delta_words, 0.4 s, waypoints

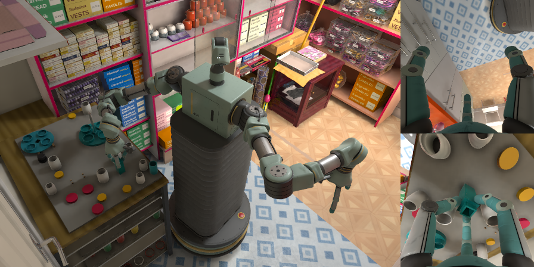R -361 1180 995, 0 100 0, -73 0 -68, 30, tips 0 -21 145, 22 11 146, -21 10 146. L 534 1027 727, 0 100 0, -76 0 66, 142, tips 0 82 147, 71 -41 147, -71 -41 147. Base. Camera 1270, 2 70 71, 100 -3 0

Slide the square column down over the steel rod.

R left 12 up 73 away 16 cw 12 close 15t500512495i480490490m520491490 L tipaway 0 B500500500
